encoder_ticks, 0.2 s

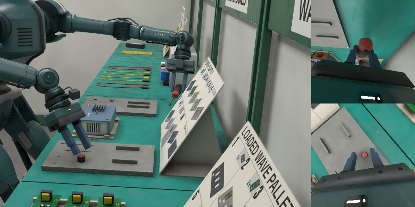R joints 88 72 -107 107 -127 51 60, 525 -379 55, 57 -8 -82, -14 -99 0, 42. L joints 83 36 -83 50 -74 81 107, 615 261 94, 4 -40 -92, 99 10 0, 33. Torso joints 329. Base. Camera 1060 -1383 508, -30 92 -27, 94 32 5
3055,2865,834,3271,598,2625,2728,42,2989,2458,1109,2614,1207,2972,3268,33,329,0,0,2048

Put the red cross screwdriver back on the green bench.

3055,2865,834,3271,598,2625,2728,42,2928,2451,1126,2568,1219,2870,3314,0,329,0,0,2048
